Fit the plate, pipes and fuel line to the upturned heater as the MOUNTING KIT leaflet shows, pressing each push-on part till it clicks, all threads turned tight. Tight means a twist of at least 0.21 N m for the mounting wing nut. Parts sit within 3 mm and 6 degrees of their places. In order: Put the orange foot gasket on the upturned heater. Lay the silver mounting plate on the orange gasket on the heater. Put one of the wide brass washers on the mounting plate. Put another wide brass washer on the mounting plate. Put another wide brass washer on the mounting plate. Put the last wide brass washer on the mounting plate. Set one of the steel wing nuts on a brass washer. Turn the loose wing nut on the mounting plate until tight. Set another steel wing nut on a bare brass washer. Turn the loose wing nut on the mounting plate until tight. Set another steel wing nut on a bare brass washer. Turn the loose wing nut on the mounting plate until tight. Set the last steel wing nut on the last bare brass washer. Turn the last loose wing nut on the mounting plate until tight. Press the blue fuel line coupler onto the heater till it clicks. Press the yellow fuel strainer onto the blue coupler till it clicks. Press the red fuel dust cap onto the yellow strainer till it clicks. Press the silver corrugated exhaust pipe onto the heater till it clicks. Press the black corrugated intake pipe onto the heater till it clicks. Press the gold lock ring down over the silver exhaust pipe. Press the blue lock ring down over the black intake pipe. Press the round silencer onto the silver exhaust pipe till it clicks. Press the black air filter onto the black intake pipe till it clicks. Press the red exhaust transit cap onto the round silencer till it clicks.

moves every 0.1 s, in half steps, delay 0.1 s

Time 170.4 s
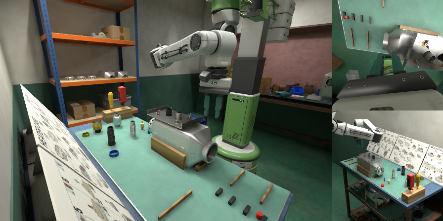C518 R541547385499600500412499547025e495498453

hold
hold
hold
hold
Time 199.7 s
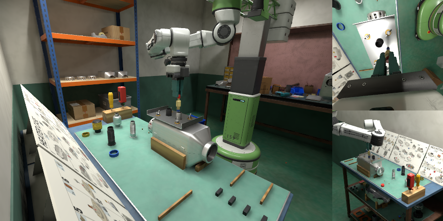C518 R512539426500600500574500567012e486487504

hold
R500508500
R500516500
R500520500
R500520500
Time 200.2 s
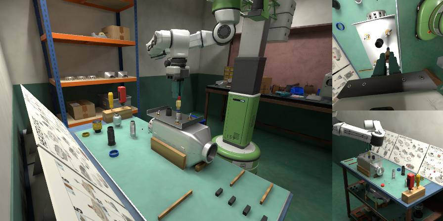C518 R512541426500600500574500567012e486488504

R500520500
hold
hold
hold
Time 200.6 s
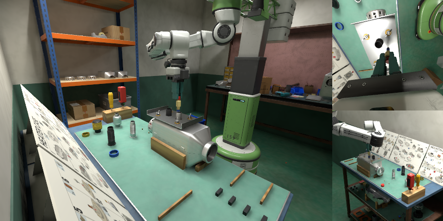C518 R512541426501600499574500567012e487488504

R500510500
R500506500
hold
hold
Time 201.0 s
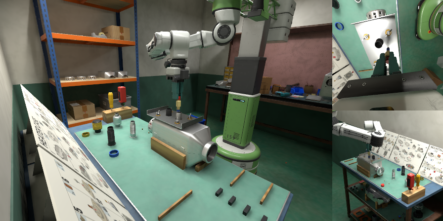C518 R512541426500600500574500567012e486488504

R500506500502500502531
hold
R500506500500500500500
hold
hold
